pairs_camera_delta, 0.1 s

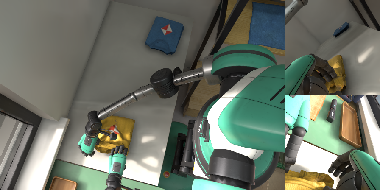R -230 255 1134, 4 29 96, -49 84 -23, 28, tips 15 25 124, 21 68 125, 4 69 125, -13 69 122, -28 71 109. L -88 286 1120, 6 -11 99, -13 99 11, 28, tips 15 -25 124, 21 -68 125, 4 -69 125, -12 -69 122, -28 -71 109. Base. Camera 1199, 0 -33 -94

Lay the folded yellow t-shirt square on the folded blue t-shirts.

R: position x=-1 y=+5 z=-2 rotation rx=-0.1 ry=-0.1 rz=+0.0 grip=+1 thumb thumb_x=+0 thumb_y=+0 thumb_z=+1 index index_x=+0 index_y=+0 index_z=+0 middle middle_x=+0 middle_y=+0 middle_z=+0 ring ring_x=+1 ring_y=-1 ring_z=+0 little little_x=+0 little_y=+0 little_z=+0 | L: position x=-1 y=+4 z=-2 thumb thumb_x=+0 thumb_y=+0 thumb_z=+0 index index_x=+0 index_y=-1 index_z=+0 middle middle_x=+0 middle_y=+0 middle_z=+0 ring ring_x=+0 ring_y=+0 ring_z=+0 little little_x=+0 little_y=+0 little_z=+0 | base forward=+0 left=+0 turn_left=+0.0
